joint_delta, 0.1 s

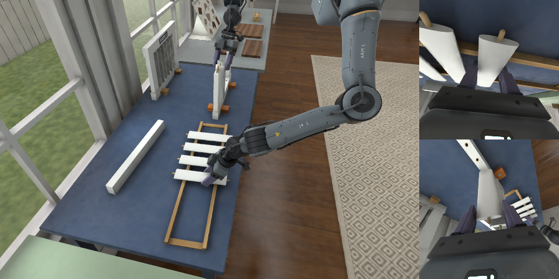R joints 90 17 -112 103 -50 -12 109, 444 33 225, 15 30 -94, -89 45 0, 58. L joints -17 44 6 80 -35 -22 48, 408 545 26, 51 2 -86, -4 100 0, 47. Torso joints 528. Base. Camera 286 1113 767, 14 -71 -68, -98 -20 0

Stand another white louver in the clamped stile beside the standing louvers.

R508502507507491505507500 L483507515523490495515491 B500500500
